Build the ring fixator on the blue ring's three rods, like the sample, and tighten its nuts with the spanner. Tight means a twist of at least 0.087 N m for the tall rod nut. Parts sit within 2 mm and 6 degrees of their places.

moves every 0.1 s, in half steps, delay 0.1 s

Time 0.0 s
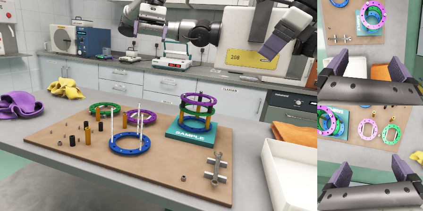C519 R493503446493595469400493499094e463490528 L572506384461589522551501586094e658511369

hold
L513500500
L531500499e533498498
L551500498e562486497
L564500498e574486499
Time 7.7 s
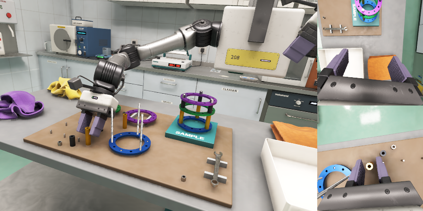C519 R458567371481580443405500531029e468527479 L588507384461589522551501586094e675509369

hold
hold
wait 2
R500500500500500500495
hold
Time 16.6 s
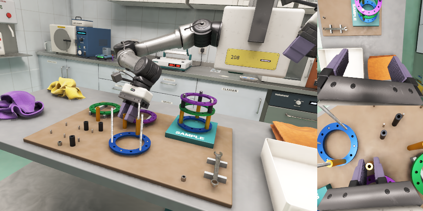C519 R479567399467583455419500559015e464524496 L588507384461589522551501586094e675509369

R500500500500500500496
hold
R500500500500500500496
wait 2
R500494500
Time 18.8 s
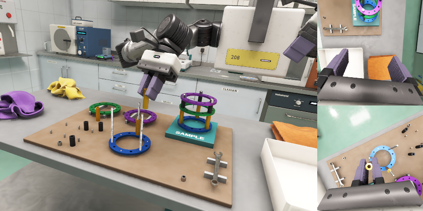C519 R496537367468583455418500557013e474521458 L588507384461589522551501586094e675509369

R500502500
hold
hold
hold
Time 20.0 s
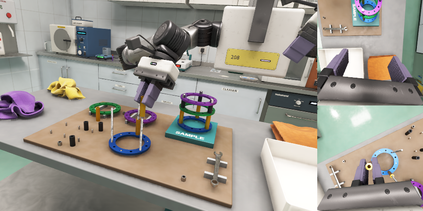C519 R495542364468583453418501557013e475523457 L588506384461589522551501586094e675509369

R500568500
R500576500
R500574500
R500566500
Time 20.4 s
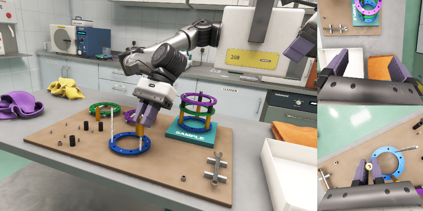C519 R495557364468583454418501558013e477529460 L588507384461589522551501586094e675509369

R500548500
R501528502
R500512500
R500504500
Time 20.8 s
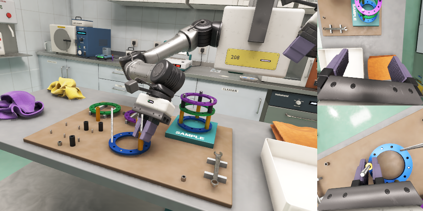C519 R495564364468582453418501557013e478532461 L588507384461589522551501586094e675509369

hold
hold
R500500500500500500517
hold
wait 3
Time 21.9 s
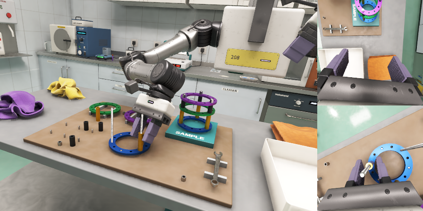C519 R495562364468583454418501558030e477531460 L588507384461589522551501586094e675509369

R500402500
R492412506
R482440518500496500500
R467474536499490503500
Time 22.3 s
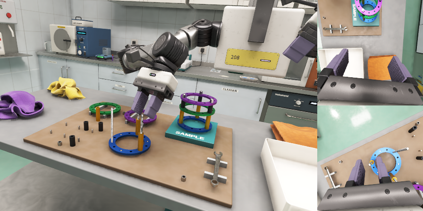C519 R494543365468582453418501557030e474523460 L588506384461589522551501586094e675509369

R448502556497484504500
R436518572495482503500e454484606
R431524579495480503500
R429524580495478503500
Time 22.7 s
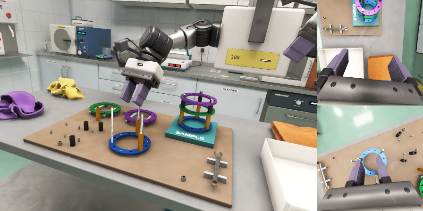C519 R482543378472580447412500547030e465520480 L588507384461589522551501586094e675509369

R428524578496478500500
R428526578496478500500
R428524578495480503500
R432524576495480503500
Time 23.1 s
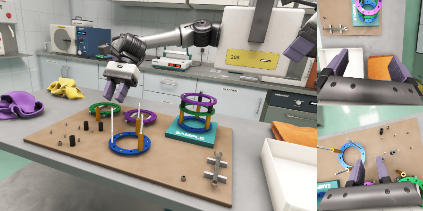C519 R467549395480578440405500532030e461512506 L588506384461589522551501586094e675509369

R436522572494482501500
R450522556496486500500
R473526530498492501500
R489524510500496500500
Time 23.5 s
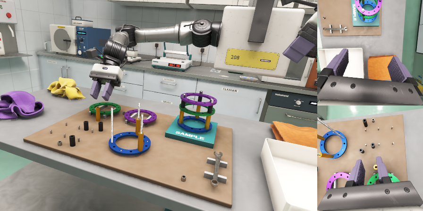C519 R455554409487575436402500521030e461504519 L588507384461589522551501586094e675509369

hold
hold
hold
R500516500
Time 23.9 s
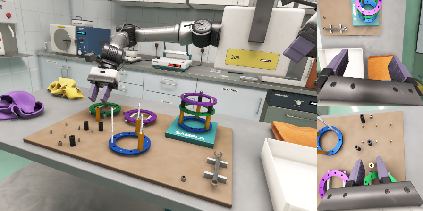C519 R454556409487575436402500520030e461504519 L588507384461589522551501586094e675509369

R502532499
R503540501
R500536500
R498530501
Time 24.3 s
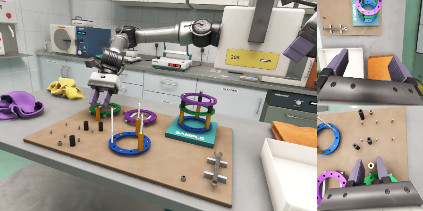C519 R454562409487576436402500520030e461507518 L588507384461589522551501586094e675509369

R500522500
R500512500
hold
hold
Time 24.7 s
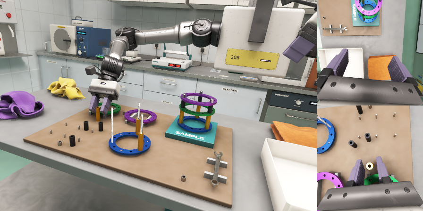C519 R454566409487575436402500520030e461508517 L588507384461589522551501586094e675509369

R500500500500500500495
hold
hold
hold
R500500500500500500495
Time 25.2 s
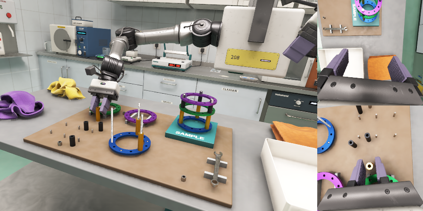C519 R454566409487575436402500520025e461508517 L588507384461589522551501586094e675509369

hold
R500500500500500500495
hold
R500500500500500500495
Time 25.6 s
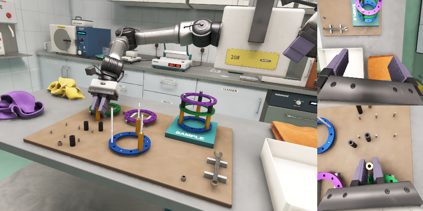C519 R454566409487575436402500520015e461508517 L588507384461589522551501586094e675509369

hold
R500500500500500500496
hold
R500496500
R502482495
R507466487500498500500
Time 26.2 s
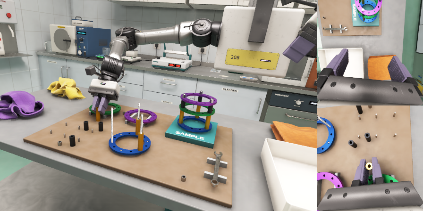C519 R454566409487576436402500520012e461508517 L588507384461589522551501586094e675509369

R518456466500494500500
R530452446500492500500
R539448432500490500500e497520447
R543444428500490500500e499520437
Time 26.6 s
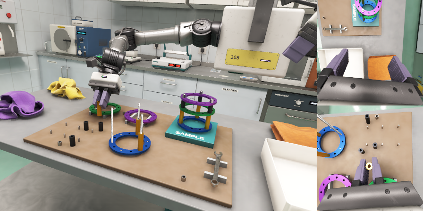C519 R459556401490576435401500515012e461511510 L588507384461589522551501586094e675509369

R542440426498490501500e501520429
R542442426498490501500e504518426
R541444427500490500500
R539448432500490500500
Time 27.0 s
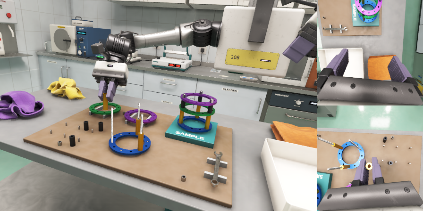C519 R468544385495575434400500508012e462514494 L588507384461589522551501586094e675509369

R529460448500492500500
R519474467
R510488485500498500500
hold
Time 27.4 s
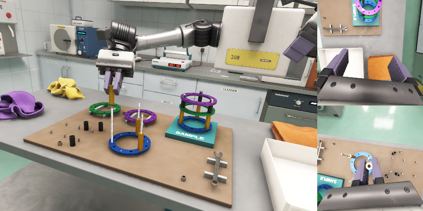C519 R474536375498576434400500503012e463515485 L588507384461589522551501586094e675509369

R500500500
hold
hold
R502502486
R504506473
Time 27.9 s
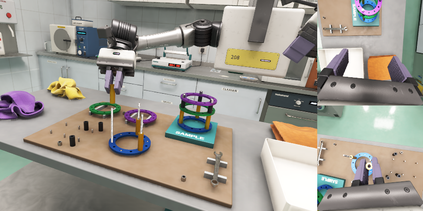C519 R474536374498576434400500502012e463515484 L588507384461589522551501586094e675509369

R504506478
R501506493
R498510501
R499516503
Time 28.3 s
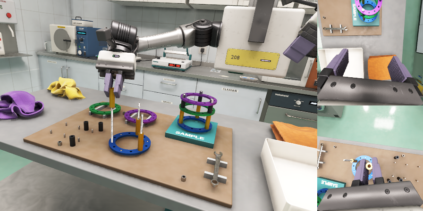C519 R474538371498576434400500503012e464516481 L588507384461589522551501586094e675509369

R502532499
R502552499
R500568500
R498574501
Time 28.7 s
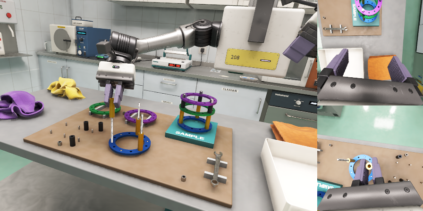C519 R474548371498575434400500502012e465520482 L588507384461589522551501586094e675509369

R500576500
R502568499
R500548500
R498528501
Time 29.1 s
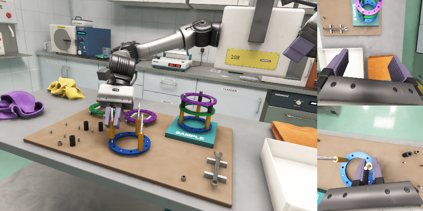C519 R474562371498576434400500502012e467526482 L588507384461589522551501586094e675509369

R500512500
hold
R500500500
hold
R500500500500500500519
hold
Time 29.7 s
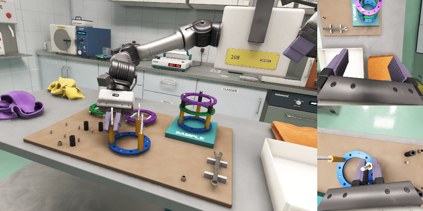C519 R474564371498575434400500502012e467526482 L588507384461589522551501586094e675509369

hold
hold
hold
hold
R500494500
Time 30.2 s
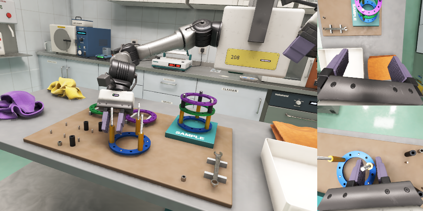C519 R474564371498575434400500502031e467526482 L588507384461589522551501586094e675509369

R500470500
R498440501e489472501
R498416501e487462498
R498408501
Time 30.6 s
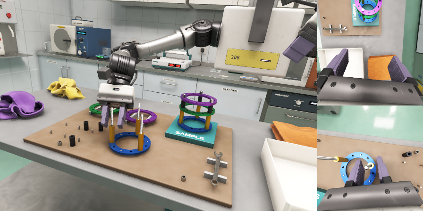C519 R474555371498575434400500503031e465521482 L588507384461589522551501586094e675509369

R497426508500504500500
R495452521502510499500
R489488540504520498500
R483514554504528498500
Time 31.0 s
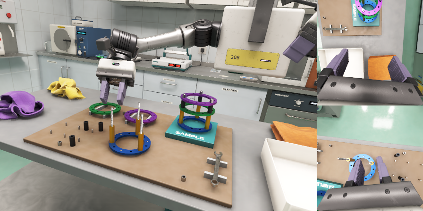C519 R473541374495576435400500508031e463517485 L588506384461589522551501586094e675509369

R481530562504532500500
R480536565506534499500
R481536567506534499500
R481536567505534497500
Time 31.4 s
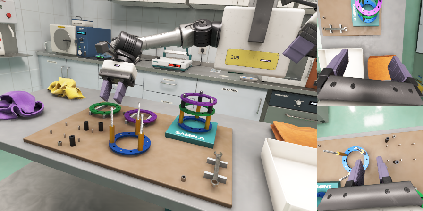C519 R469548388481578441405500532031e462516496 L588507384461589522551501586094e675509369

R480536569505536497500
R480536569505536497500
R481536567505534497500
R481536567505534497500
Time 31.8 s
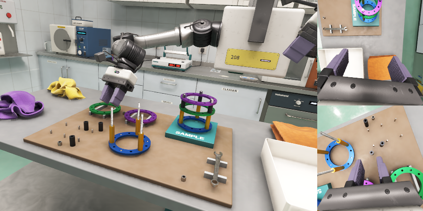C519 R465555402468581451417500555031e461514506 L588507384461589522551501586094e675509369

R482536566505534497500
R484532560504530495500
R487524545503522496500
R492514527502514499500
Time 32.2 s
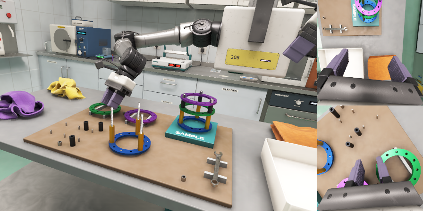C519 R461563416460583462432500573031e461512512 L588507384461589522551501586094e675509369

R498506513502506499500
hold
hold
hold
